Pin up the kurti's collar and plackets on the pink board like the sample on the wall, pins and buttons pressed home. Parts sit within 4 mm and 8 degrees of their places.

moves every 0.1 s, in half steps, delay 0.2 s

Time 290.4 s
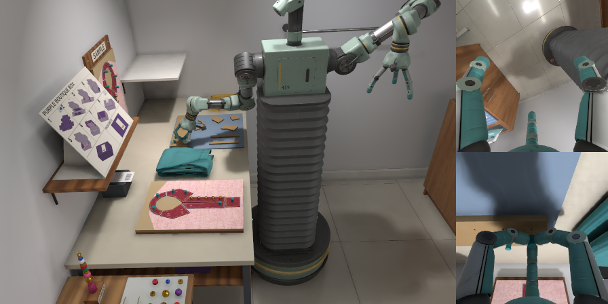C533 R423758676459591501453480414009t500487632i511506632m490506632e513712696 L650648572500600500400500498142t500582647i571459647m429459647e691585629

hold
R498480499t500504498i495498497m504497497
R495458495t500508495i490495493m509494493
R485430481499504498500t500510493i487493489m512492490
R473416463499508496500t500510493e425476522
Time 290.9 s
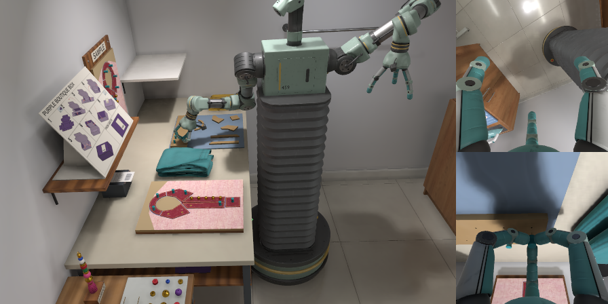C533 R422756676458591501453479414008t500488632i511506632m491506631e513711697 L650648572500600500400500498142t500582647i571459647m429459647e691585629

R458408434500514492500i487493489m510493492e384476513
R447412408499516489500m510493493
R447432379499518489500
R453458358499520489500t500510493e336478456
R467480343499520489500e344486435
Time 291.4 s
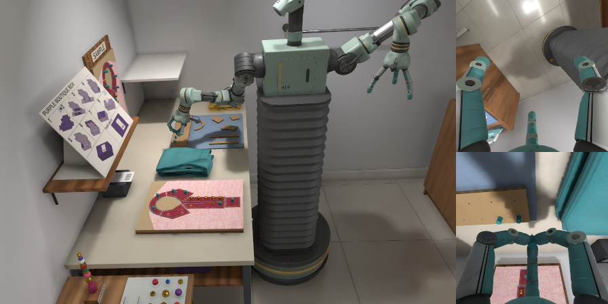C533 R416741665462592503447481418007t500488631i511506631m491506630e498708700 L650648572500600500400500498142t500582647i571459647m429459647e691585629

R480492336499522489500e352484421
R495496334499520489500t500511492i486492488m511492492e359476417
R507496336497522489500t500512490i484491486m513491490e365466410
R523496338497520489500t500514489i482490484m514490488e371458405
R535496339496522491500i481490483m515490488e379452399
